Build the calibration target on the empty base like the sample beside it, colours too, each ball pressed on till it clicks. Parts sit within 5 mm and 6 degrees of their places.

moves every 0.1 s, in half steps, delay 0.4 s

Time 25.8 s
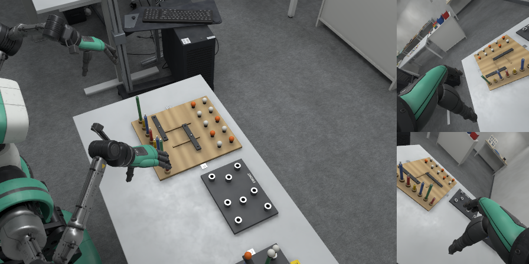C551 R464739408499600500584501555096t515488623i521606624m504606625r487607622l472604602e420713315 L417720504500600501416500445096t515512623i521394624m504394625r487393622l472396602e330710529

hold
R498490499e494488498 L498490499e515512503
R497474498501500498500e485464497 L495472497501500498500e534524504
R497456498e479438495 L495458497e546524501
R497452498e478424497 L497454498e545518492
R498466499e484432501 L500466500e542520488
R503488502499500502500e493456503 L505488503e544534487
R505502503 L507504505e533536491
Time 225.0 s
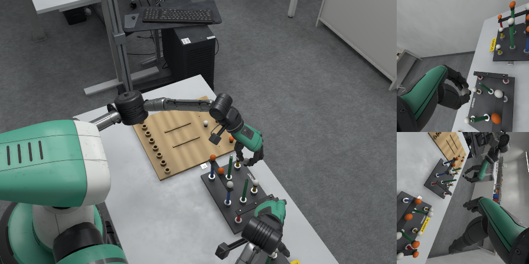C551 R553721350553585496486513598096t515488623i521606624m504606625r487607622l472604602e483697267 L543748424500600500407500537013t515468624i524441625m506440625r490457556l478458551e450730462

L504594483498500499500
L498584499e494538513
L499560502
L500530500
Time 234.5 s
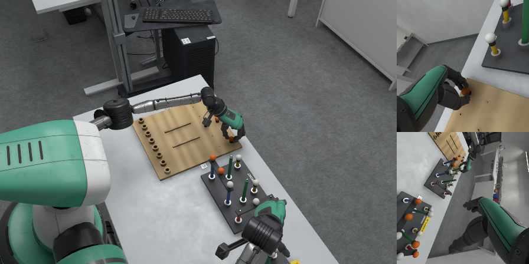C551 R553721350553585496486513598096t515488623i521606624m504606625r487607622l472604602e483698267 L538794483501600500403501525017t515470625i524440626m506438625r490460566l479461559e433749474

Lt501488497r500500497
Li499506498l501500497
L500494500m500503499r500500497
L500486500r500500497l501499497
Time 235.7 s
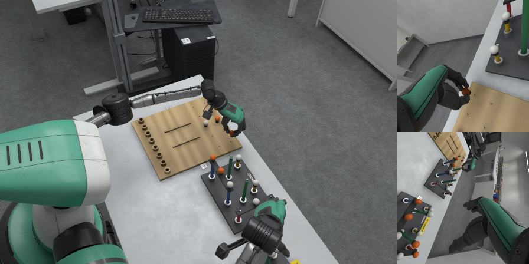C551 R553721350553585496486513598096t515488623i521606624m504606625r487607622l472604602e483697267 L538782482501600500403501525014t514470624i524442626m507441625r490460559l479460553e433745476

L508456398500522500500r500499499
L508456398500522500500r500498499e527480482
L508456398499522502500
L507456400499522502500t502487497
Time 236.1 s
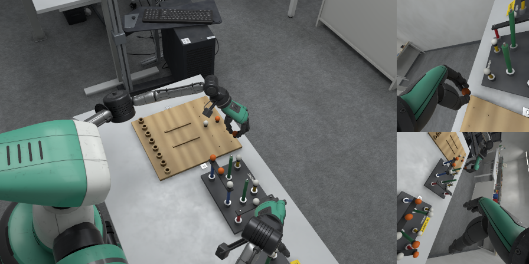C551 R553721350553585496486513598096t515488623i521606624m504606625r487607622l472604602e483697267 L539770469501600500406500535013t515470624i524442626m507441625r490459557l478459551e435741475

L508456398500522500500
L508456398500522500500
L508456398500522500500
L508456401500522500500
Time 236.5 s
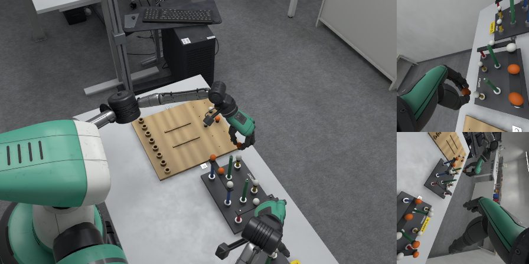C551 R553721350553585496486513598096t515488623i521606624m504606625r487607622l472604602e483698267 L541762451500600501412500547013t515469624i524442626m507441625r490457556l478459551e440737471

L507460410498520499500
L505470423498518499500e528476463
L502498452
L501522478500504500500
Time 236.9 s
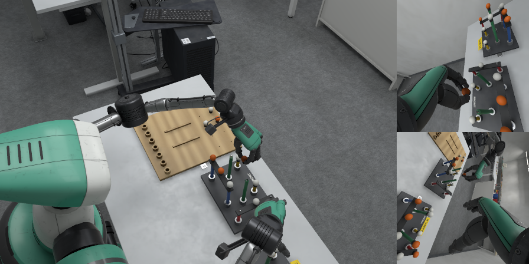C551 R553721350553585496486513598096t515488623i521606624m504606625r487607622l472604602e483697267 L542753428500600501421499562013t515469625i524441626m507441625r490457556l478459551e448734464

L501526496
L500510500
hold
hold
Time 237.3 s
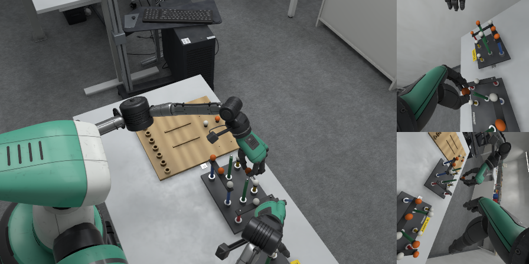C551 R553721349553585496486513598096t515488623i521606624m504606625r487607622l472604602e483698267 L543749414500600501428500569013t515469625i524441626m507441625r490457556l478459551e453730457

hold
L498508499
L498514499
L498516499
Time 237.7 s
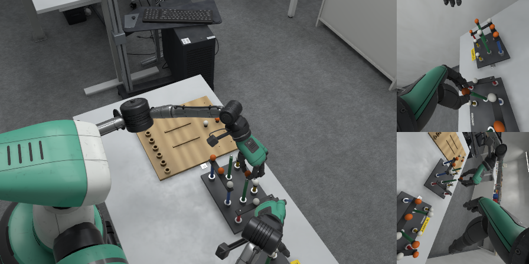C551 R553721350553585496486513598096t515488623i521606624m504606625r487607622l472604602e483698267 L544752414500600500428500570013t515469625i524441626m507441625r490457556l478459551e453732457

L500512500
L501514498
L501514498
hold
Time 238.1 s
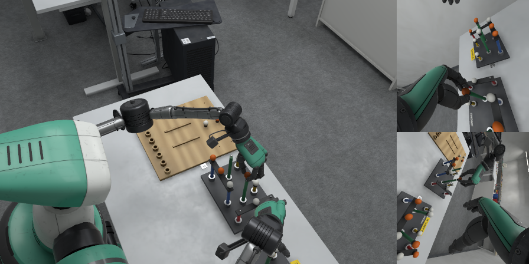C551 R553721350553585496486513598096t515488623i521606624m504606625r487607622l472604602e483698267 L543753414500600500428500570013t515469625i524441626m507441625r490457556l478459551e453733457

L500502500
hold
hold
L500500500t501491497i499506498m499503499
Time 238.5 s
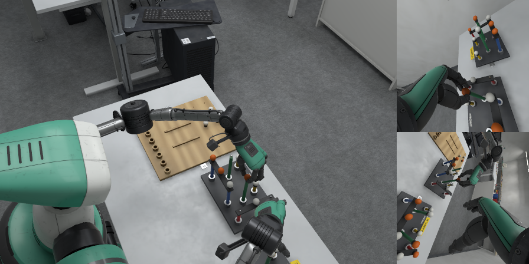C551 R553721350553585496486513598096t515488623i521606624m504606625r487607622l472604602e483698267 L544756414500600500428500570013t515469625i524442626m507441625r490457556l478459551e453734457

L500498500t500497499i500502499m500501499
L500496500t500501500i500499500m500499500
L500492500t500501500i500498500
Lt500502500i499498500m500498500
Lt500502500i500498500m500497500
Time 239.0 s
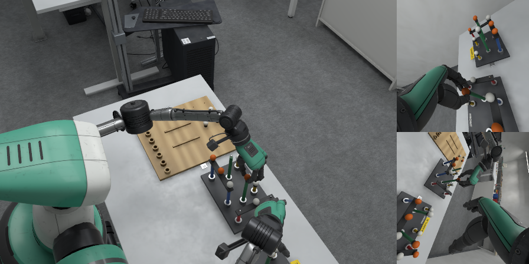C551 R553721350553585496486513598096t515488623i521606624m504606625r487607622l472604602e483698267 L544756414500600500428500570013t515469625i524441626m506441625r490457556l478459551e453734457

Lt501504500i500494500m500495500r500501501l500501501
Lt501502500i500494500r500501502l501502503
Lt501500500r500502506l501502505
Lt500499500r500501504l500501504
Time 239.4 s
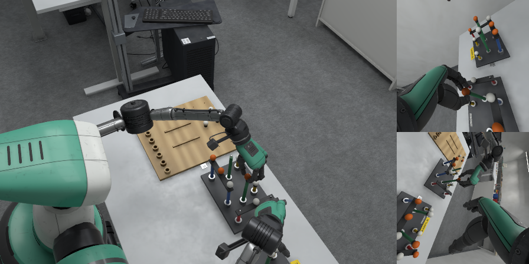C551 R553721350553585496486513598096t515488623i521606624m504606625r487607622l472604602e483698267 L544755414500600500428500570017t514471625i524439626m506439625r490457556l478459551e453734457

Lt500493500i500507499m500504500r500501508l500500506
hold
Lt500494500i500507500m500504501
Lt500495500i500505500m500505500
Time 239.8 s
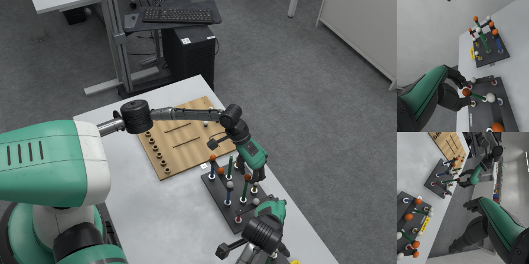C551 R553721350553585496486513598096t515488623i521606624m504606625r487607622l472604602e483698267 L544755414500600500428500570025t515474625i524434626m506435625r490458557l479460553e453734457

Lt500500499i500505500m500505500
Lt500496499i499502499m500502499
Lt501485495i498505497m499505497r500500498l500500498
Lt503475491i498509496m499508495r500500497
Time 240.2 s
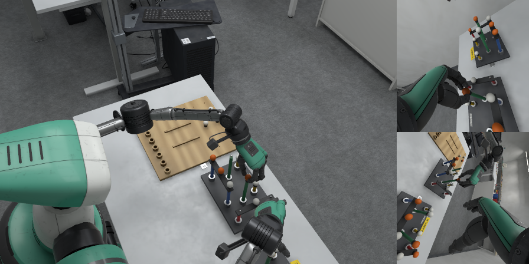C551 R553721350553585496486513598096t515488623i521606624m504606625r487607622l472604602e483698267 L544755414500600500428500570014t515468625i524440625m506438625r490459566l479461559e453734457

Lt503473490i498512496m499511495l501500497
Lt503476490m500512494r500500497
Li497513495r499500497l501499498
Lt503478491l500500498
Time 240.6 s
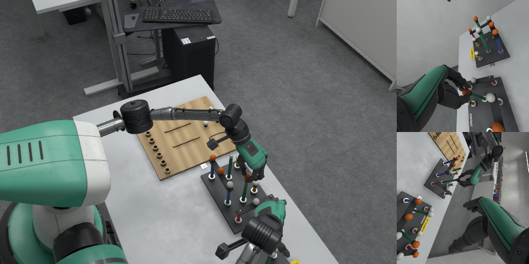C551 R553721350553585496486513598096t515488623i521606624m504606625r487607622l472604602e483698267 L544755414500600500428500570011t515467624i523442625m506440625r490459566l479461559e453734457

L499502502m499513494r500500497l500500498
L499508502
L499516502r500499497l500499498
L498522503
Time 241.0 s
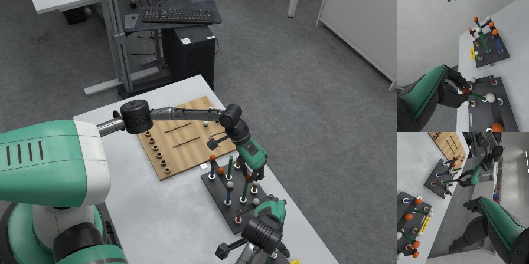C551 R553721350553585496486513598096t515488623i521606624m504606625r487607622l472604602e483698267 L544755414500600500428500570009t515464624i524442626m506439625r490459562l479460556e453734457

L497528505
L497534505r500499498l500499498
L499538504
hold
